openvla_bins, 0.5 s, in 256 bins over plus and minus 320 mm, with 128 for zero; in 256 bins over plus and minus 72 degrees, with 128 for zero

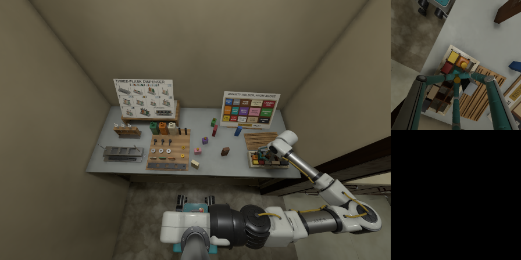R 471 180 1028, -1 45 89, 3 -89 45, 12, tips 0 -9 198, 12 8 199, -11 8 199. Base. Camera 1100, -1 -50 -87

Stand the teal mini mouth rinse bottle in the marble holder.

128 131 133 128 128 128 21 128 128 128 128 128 128 128 128 128 128 128 128
